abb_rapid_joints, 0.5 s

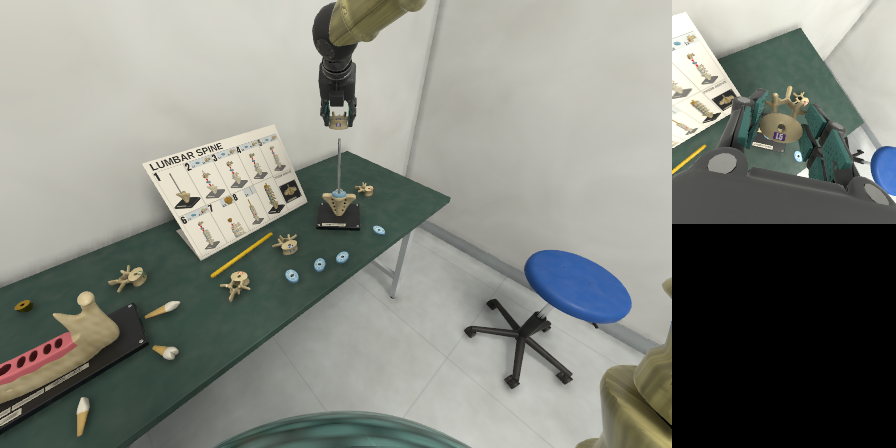R joints 154 10 29 97 -59 -42 64, 849 -88 355, 59 -9 -80, -16 -99 0, 52. Torso joints 495. Base. Head -6 40. Camera 135 -9 573, 76 -8 -65, -10 -99 0
MoveAbsJ [153.9,10.2,28.5,97.1,-58.6,-42.2,63.8], vmax, fine, tool0;
g_MoveTo 51.5;
Set_torso [494.7];
Set_base [0.0,0.0,0.0];
Set_head [-5.7,40.2];

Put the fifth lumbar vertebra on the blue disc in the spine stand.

MoveAbsJ [153.7,9.4,27.0,100.3,-61.1,-38.9,67.4], vmax, fine, tool0;
g_MoveTo 41.8;
